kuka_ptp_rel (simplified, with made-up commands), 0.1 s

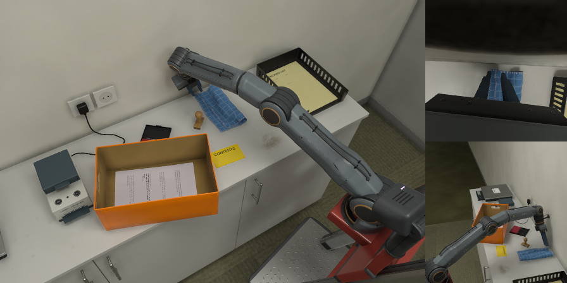R joints -8 60 39 -23 77 30, 904 11 44, 12 -37 -92, -31 -89 32, 28. Torso joints 532. Camera 46 759 1174, 43 -43 -80, -70 -72 1

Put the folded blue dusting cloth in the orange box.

PTP_REL {A1 0.80, A2 -3.94, A3 5.76, A4 2.84, A5 -3.39, A6 -1.10}
